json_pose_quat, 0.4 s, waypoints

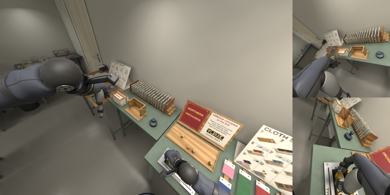R 328 -168 914, 0 0 -100, 100 10 0, 28, tips 15 26 124, 24 68 126, 6 69 125, -10 41 64, -22 40 57. L 458 144 1320, 0 0 -100, -100 0 0, 96, tips 15 12 123, 21 -106 124, 4 -106 125, -13 -107 122, -28 -104 102. Base. Camera 135 -8 1618, 76 -7 -65, -10 -100 0
{"right": {"position": [0.328, -0.168, 0.914], "rotation": [0.001, 0.672, 0.741, 0.001], "gripper": 0.028, "thumb": [0.015, 0.026, 0.124], "index": [0.024, 0.068, 0.126], "middle": [0.006, 0.069, 0.125], "ring": [-0.010, 0.041, 0.064], "little": [-0.022, 0.040, 0.057]}, "left": {"position": [0.458, 0.144, 1.320], "rotation": [0.000, 0.707, -0.707, 0.000], "gripper": 0.096, "thumb": [0.015, 0.012, 0.123], "index": [0.021, -0.106, 0.124], "middle": [0.004, -0.106, 0.125], "ring": [-0.013, -0.107, 0.122], "little": [-0.028, -0.104, 0.102]}, "base": [0.000, 0.000, 0.000]}

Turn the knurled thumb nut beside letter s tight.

{"right": {"position": [0.328, -0.167, 0.918], "rotation": [0.001, 0.521, 0.853, 0.001], "gripper": 0.027, "thumb": [0.015, 0.025, 0.124], "index": [0.024, 0.069, 0.126], "ring": [-0.010, 0.040, 0.065], "little": [-0.022, 0.040, 0.058]}, "base": [0.000, 0.000, -0.001]}
